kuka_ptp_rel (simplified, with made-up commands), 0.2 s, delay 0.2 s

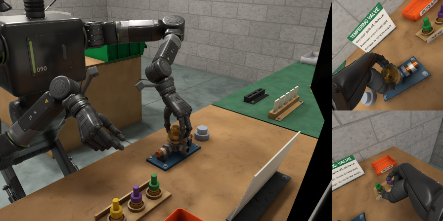R joints 29 12 -39 124 -11 -91 102, 499 -48 161, 54 54 -64, 71 -71 0, 19, tips 15 23 124, 15 70 125, 6 44 75, -10 40 66, -22 39 59. L joints 101 52 -115 116 48 -57 78, 490 203 90, 0 0 -100, -100 5 0, 46, tips 17 -16 124, 24 -77 125, 6 -77 125, -10 -42 56, -22 -42 51. Torso joints 285. Base. Camera 1042 -486 563, -60 69 -40, 75 66 2

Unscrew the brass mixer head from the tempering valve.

R: PTP_REL {A1 0.08, A2 -0.03, A3 0.00, A4 0.08, A5 0.00, A6 -0.13, A7 -0.03}
R: GRIP(18.9)
L: PTP_REL {A1 -2.16, A2 -7.73, A3 3.45, A4 -6.79, A5 8.09, A6 -15.79, A7 20.21}
L: GRIP(31.3)
